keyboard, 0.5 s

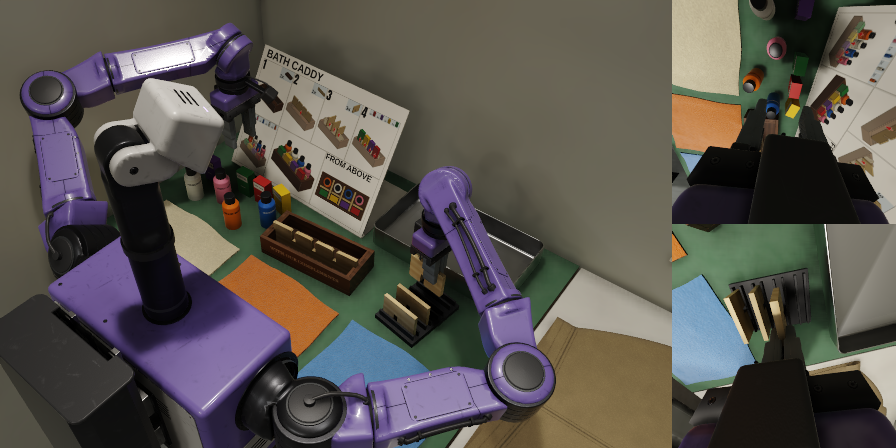R 182 944 822, 0 100 0, 73 0 68, 7. L -207 860 1140, 0 100 0, 64 0 76, 45. Base. Camera 1062, 0 70 71, 100 0 0

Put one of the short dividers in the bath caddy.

R> a40 r9 w28 q17 x7
